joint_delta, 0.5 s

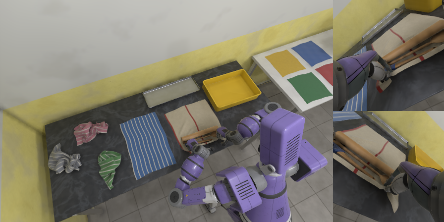R joints 105 25 -105 128 -142 93 -70, 393 -10 51, -7 -1 -100, 100 -4 -7, 0, tips 13 42 124, 22 52 126, 1 50 126, -12 47 122. L joints 39 56 -32 139 29 -86 55, 394 205 51, -7 1 -100, -100 -1 7, 0, tips 17 -54 121, 23 -61 127, 3 -44 122, -13 -47 122. Torso joints 429. Base. Camera 98 532 1308, 45 -19 -87, -38 -92 0

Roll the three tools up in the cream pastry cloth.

R534517546421598437403501t507538479i497475487m503489494r500501500 L616443497408588438436500t504475484i496526489m502505497r500500500 B500500500
